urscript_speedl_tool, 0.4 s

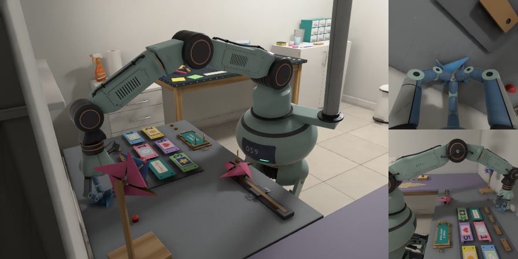R -286 507 682, 0 100 -1, 61 0 -79, 7, tips 0 -12 133, 10 6 133, -10 6 132. Base. Camera 1301, -2 41 91, 100 4 0

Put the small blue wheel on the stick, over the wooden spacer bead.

speedl(in_tool([0.006, 0.001, -0.025, 0.00, 0.00, 0.00]), a=5)
rq_move(255)
set_thumb([0.000, 0.003, -0.003])
set_index([-0.004, -0.002, -0.003])
set_middle([0.003, -0.001, 0.000])
set_base([0.000, 0.000, 0.000])
